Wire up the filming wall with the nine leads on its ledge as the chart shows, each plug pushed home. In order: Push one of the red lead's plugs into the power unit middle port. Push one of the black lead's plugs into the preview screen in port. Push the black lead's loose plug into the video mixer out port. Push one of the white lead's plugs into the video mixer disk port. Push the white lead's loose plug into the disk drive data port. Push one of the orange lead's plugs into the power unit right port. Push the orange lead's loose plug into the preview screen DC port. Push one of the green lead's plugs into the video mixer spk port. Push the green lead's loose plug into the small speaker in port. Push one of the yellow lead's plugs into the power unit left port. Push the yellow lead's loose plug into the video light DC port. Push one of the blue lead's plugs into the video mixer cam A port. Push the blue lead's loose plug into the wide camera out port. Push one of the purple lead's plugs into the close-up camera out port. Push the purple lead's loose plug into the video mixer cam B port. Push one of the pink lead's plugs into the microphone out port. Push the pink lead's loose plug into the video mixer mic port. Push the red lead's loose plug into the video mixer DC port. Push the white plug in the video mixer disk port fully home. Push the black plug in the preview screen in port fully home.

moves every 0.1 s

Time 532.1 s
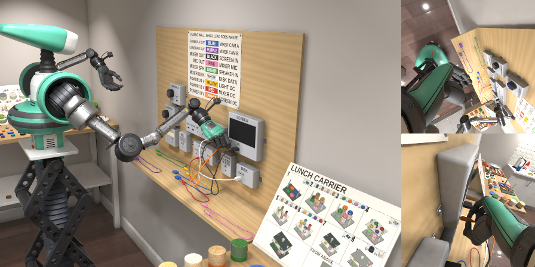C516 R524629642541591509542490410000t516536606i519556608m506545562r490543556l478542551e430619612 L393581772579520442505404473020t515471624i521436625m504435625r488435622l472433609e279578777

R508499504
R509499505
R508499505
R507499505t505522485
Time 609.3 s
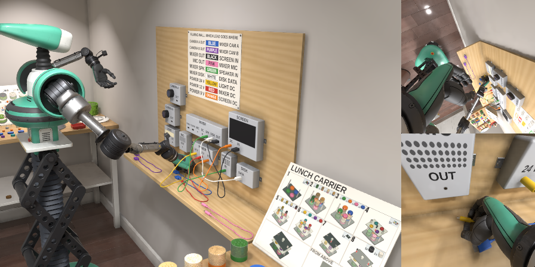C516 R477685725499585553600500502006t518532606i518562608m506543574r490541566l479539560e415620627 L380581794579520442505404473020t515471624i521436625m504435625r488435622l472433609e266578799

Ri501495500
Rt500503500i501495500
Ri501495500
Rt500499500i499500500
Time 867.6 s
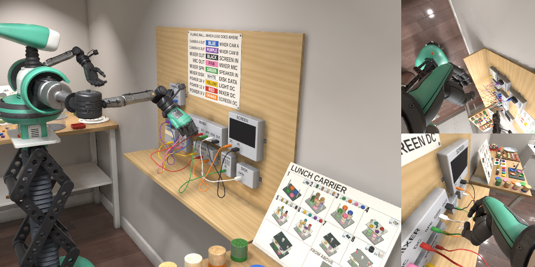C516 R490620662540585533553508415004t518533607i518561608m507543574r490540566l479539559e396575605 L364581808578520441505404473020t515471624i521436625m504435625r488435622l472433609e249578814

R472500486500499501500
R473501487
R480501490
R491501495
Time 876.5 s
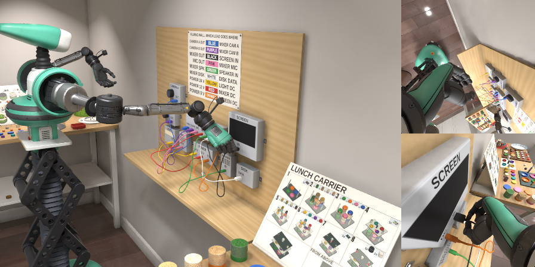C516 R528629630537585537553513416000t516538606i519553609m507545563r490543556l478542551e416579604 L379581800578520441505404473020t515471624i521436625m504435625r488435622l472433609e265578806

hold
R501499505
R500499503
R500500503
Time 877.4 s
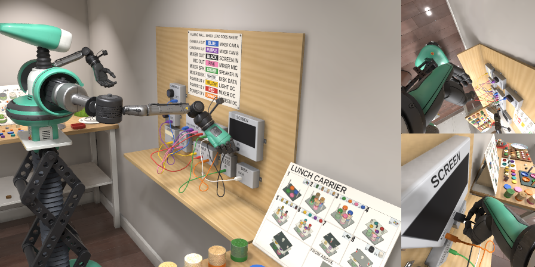C516 R528629630537585537553513416000t516538606i519553609m507545563r490543556l478542551e416579604 L379581800578520441505404473020t515471624i521436625m504435625r488435622l472433609e265578806

hold
R500499501
R500500500
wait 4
R500499501t502506496i501494495m500499503r500499502l500499501
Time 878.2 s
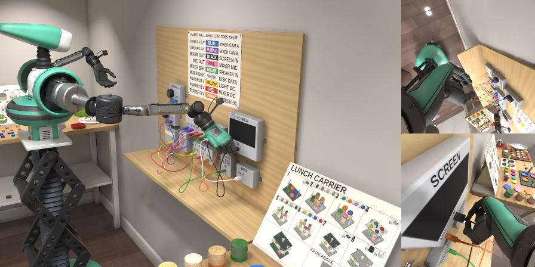C516 R528629630537585537553513416000t516538606i519553609m507545563r490543556l478542551e416579604 L379581801578520441505404473020t515471624i521436625m504435625r488435622l472433609e265578806

R500498502500499500500t501498499i500504498m499499506r500499503l501498505
Rt501493501i499510499m499499509r500499506l500499505
Rt501491503i499511500m500500505r500499505l500499504
R500500501t500494501
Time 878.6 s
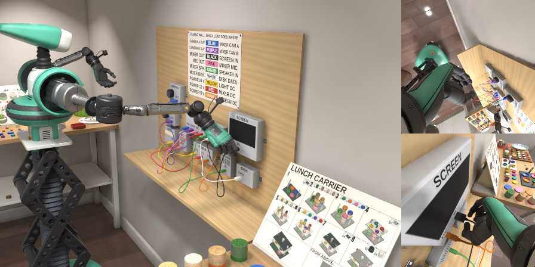C516 R528629631537585537554513417008t517531608i518563608m506544571r490541562l478540556e416579604 L379581801578520441505404473020t515471624i521436625m504435625r488435622l472433609e265578806

Rt500498499i499502500m500500502r500500502l500500502
Rm500500504r500500502l501500502
R500500499i500499500r500500502
Rr500500502l501500501
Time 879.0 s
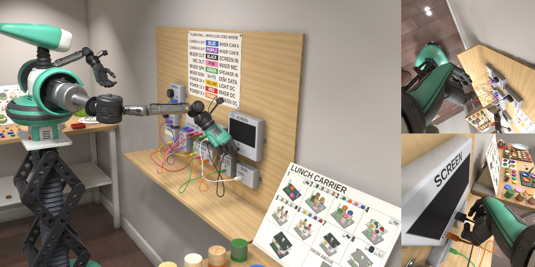C516 R528629631537585537554513417009t517530606i518564608m507544574r490541564l479539558e416579604 L379581801578520441505404473020t515471624i521436625m504435625r488435622l472433609e265578806

R499499499r500500502l500500501
R498496498
R495491496
R490485494
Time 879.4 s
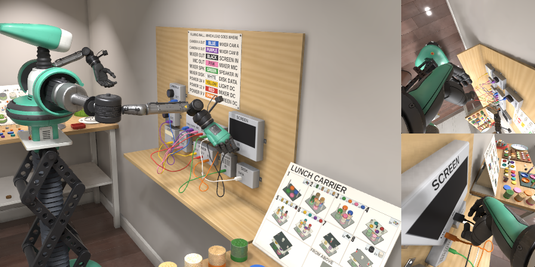C516 R526627630537585537554513417009t517530606i518564608m507544575r490541566l479539559e415579603 L379582801578520441505404473020t515471624i521436625m504435625r488435622l472433609e265578806

R485481491
R477475487
R469472484500500500500
R464473483499500499500
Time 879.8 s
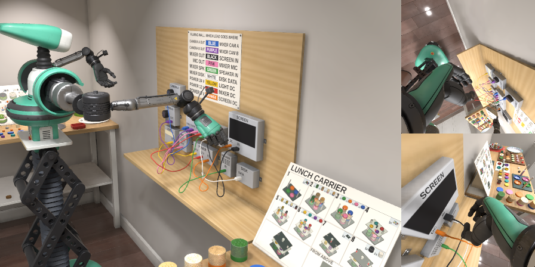C516 R518618625538585537554512416009t517530606i518564608m507544575r490541566l479539559e407575594 L379582801578520441505404473020t515471624i521436625m504435625r488435622l472433609e265578806

R462475484498500499500
R460478485498501499500
R460479486498501499500
R460481487497500500500
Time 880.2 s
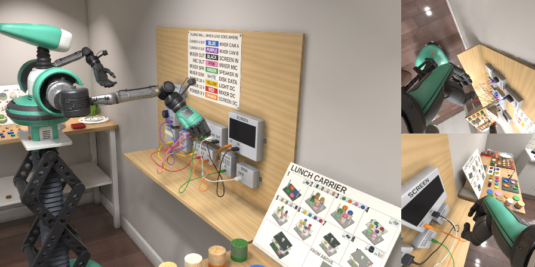C516 R500607617541585533553508415009t517530606i518564608m507544575r490541566l479539559e392569583 L379581801578520441505404473020t515471624i521436625m504435625r488435622l472433609e265578806

R463482488497500500500e465492485
R469485489498500499500e470495489
R477489492e476497492
R487494495
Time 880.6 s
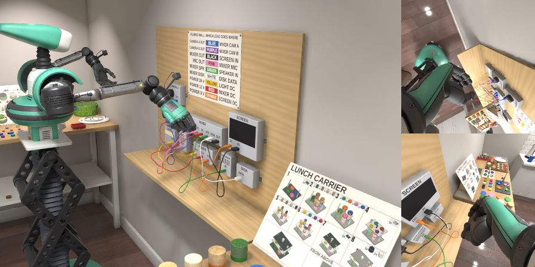C516 R488601612542585531552505415009t517530606i518564608m507544575r490541566l479539559e380566578 L379581800578520441505404473020t515471624i521436625m504435625r488435622l472433609e265578806

hold
hold
hold
hold
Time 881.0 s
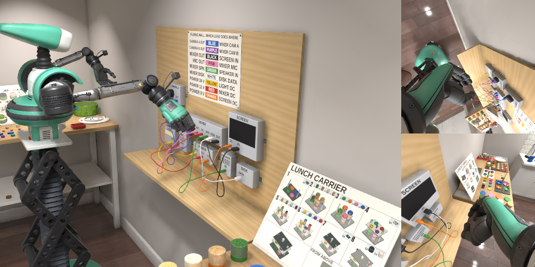C516 R488601612542586531553505415009t517530606i518564608m507544575r490541566l479539559e379566578 L379582801578520441505404473020t515471624i521436625m504435625r488435622l472433609e265578806

hold
hold
hold
hold
hold
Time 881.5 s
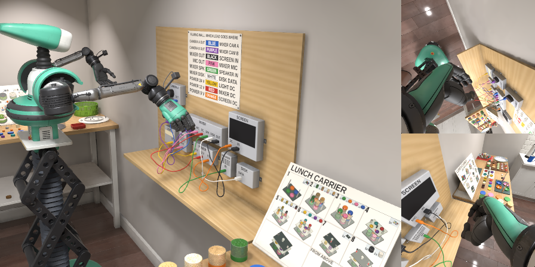C516 R488601612542586531553505415009t517530606i518564608m507544575r490541566l479539559e379566578 L379581800578520441505404473020t515471624i521436625m504435625r488435622l472433609e265578806

hold
hold
hold
hold
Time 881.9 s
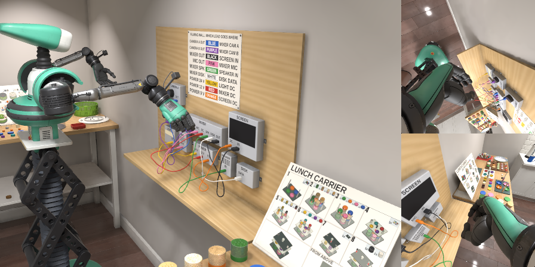C516 R488601612542586531553505415009t517530606i518564608m507544575r490541566l479539559e379566578 L379581801578520441505404473020t515471624i521436625m504435625r488435622l472433609e265578806

done
